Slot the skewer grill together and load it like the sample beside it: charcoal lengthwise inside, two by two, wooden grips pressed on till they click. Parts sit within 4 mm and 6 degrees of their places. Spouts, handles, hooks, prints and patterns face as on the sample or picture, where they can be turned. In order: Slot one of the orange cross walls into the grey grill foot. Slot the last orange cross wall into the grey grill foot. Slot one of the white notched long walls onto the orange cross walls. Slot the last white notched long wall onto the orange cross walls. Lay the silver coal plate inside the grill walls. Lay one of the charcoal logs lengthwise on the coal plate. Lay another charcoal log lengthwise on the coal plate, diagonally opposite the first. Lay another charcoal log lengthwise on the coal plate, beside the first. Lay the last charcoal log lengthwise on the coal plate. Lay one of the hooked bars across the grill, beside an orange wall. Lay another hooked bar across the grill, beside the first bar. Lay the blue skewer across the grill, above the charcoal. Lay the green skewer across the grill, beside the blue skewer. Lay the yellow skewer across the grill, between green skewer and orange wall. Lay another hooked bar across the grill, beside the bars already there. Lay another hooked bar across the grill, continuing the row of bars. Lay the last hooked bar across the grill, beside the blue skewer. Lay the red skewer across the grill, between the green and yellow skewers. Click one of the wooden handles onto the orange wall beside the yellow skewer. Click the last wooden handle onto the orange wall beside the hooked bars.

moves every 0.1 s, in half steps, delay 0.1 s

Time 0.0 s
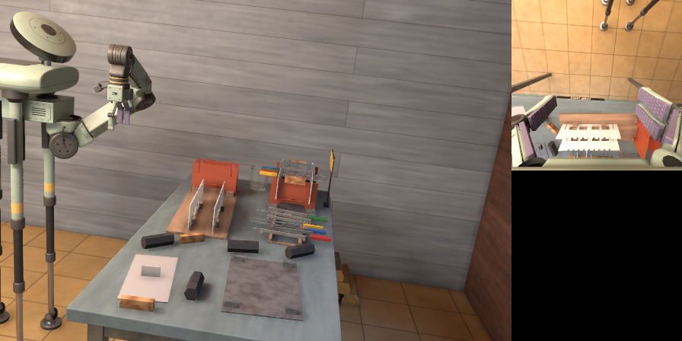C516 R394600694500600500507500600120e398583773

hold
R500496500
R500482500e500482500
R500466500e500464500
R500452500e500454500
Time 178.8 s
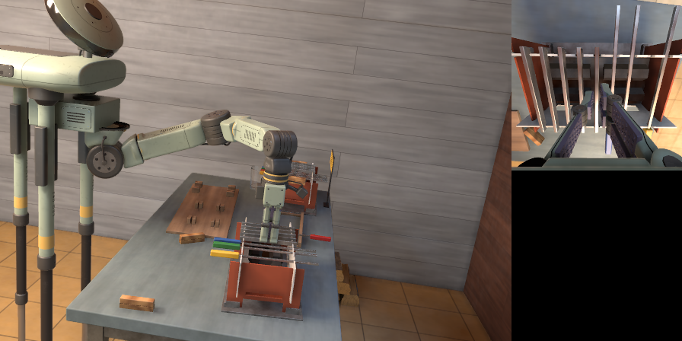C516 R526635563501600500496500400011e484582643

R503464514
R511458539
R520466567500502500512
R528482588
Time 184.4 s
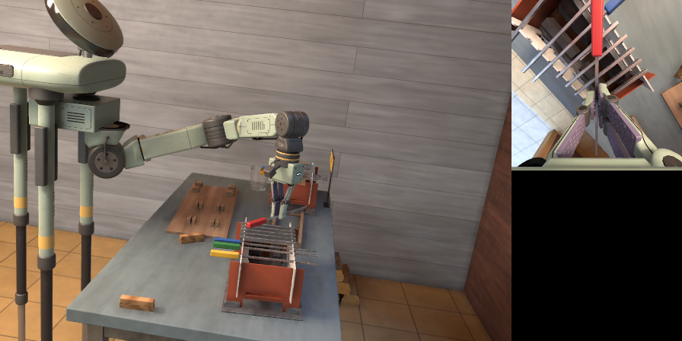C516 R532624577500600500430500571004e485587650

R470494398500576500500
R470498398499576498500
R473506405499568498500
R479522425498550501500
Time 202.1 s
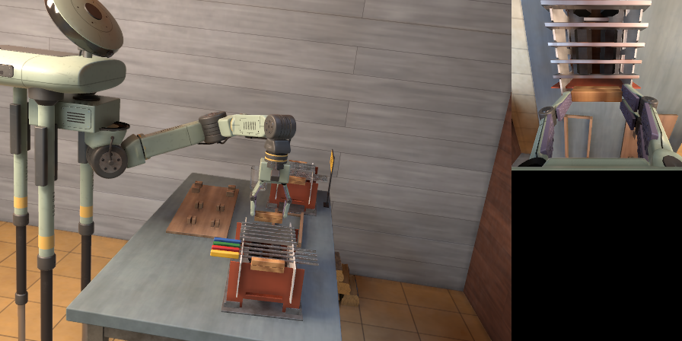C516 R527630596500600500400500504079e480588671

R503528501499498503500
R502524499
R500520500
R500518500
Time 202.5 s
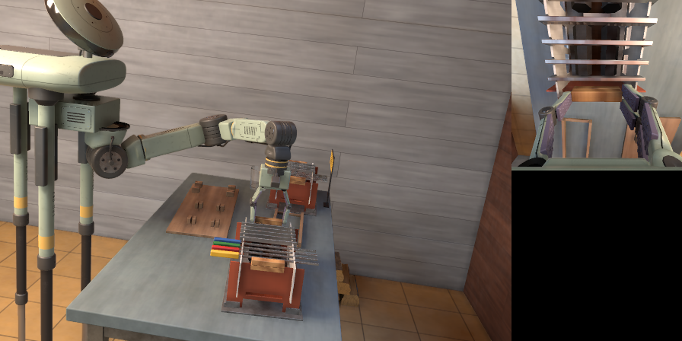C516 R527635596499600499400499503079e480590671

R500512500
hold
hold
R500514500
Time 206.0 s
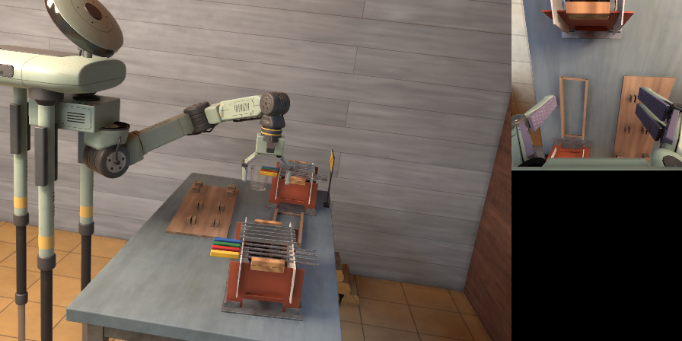C516 R524619632500600500400500503120e465585694

hold
hold
hold
hold
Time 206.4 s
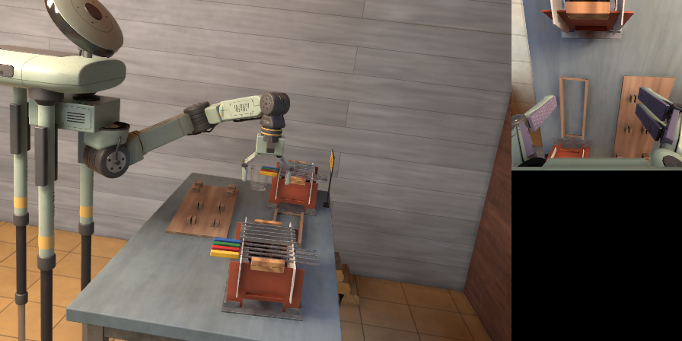C516 R524619631500600500400500503120e465585694

hold
hold
hold
hold
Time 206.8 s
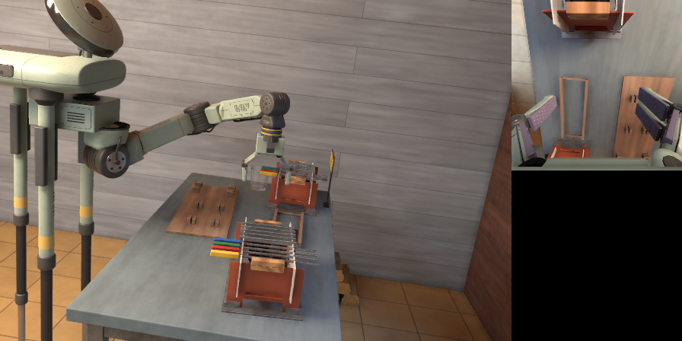C516 R524619631500600500400500503120e465585694

done
